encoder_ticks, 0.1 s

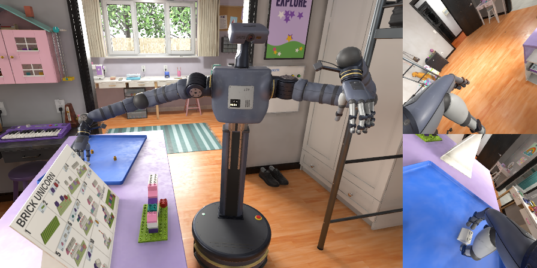R joints 147 111 -147 38 118 -64 -79, 249 -790 30, 0 0 -100, 100 5 0, 43, tips 15 18 124, 23 76 126, 6 75 125, -10 40 66, -21 39 59. L joints 80 61 -47 110 71 -97 40, 525 309 373, 0 0 -100, -100 0 0, 96, tips 15 12 123, 21 -106 124, 4 -106 125, -13 -107 122, -28 -104 102. Torso joints 706. Base. Camera 1285 -90 614, -93 -8 -36, -9 100 0
3721,3311,377,2476,3394,1321,1146,43,15,18,124,23,76,126,6,75,125,-10,40,66,-21,39,59,2963,2742,1517,3304,2853,939,2501,96,15,12,123,21,-106,124,4,-106,125,-13,-107,122,-28,-104,102,706,0,0,2048

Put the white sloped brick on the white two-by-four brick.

3775,3331,387,2464,3328,1307,1145,35,15,22,124,23,71,126,6,70,125,-10,41,66,-21,39,59,2961,2744,1517,3305,2853,941,2501,96,15,12,123,21,-106,124,4,-106,125,-13,-107,122,-28,-104,102,707,0,0,2048
